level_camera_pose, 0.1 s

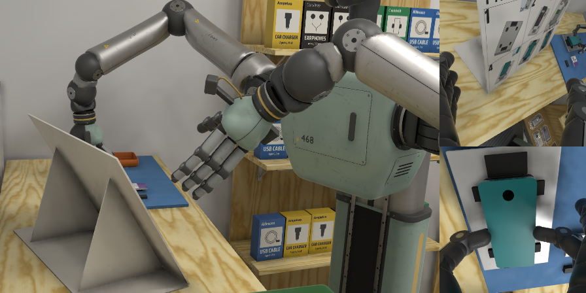R -339 449 1467, 8 100 3, 95 -9 31, 45, tips 0 -33 130, 23 78 145, 0 30 131, -23 78 145. L -25 224 882, -68 63 38, 11 -43 90, 126, tips 0 76 145, 23 -74 147, 0 -74 147, -23 -74 147. Base. Camera 493, 1 23 97, 100 -5 0
R415612617508600503595491531045t500500500i500500500m500500500r500500500 L494556471432563538511457590126t500500500i500500500m500500500r500500500 B500500500

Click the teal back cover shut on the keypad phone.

R416612617506600502595494531030t500506498m500489496
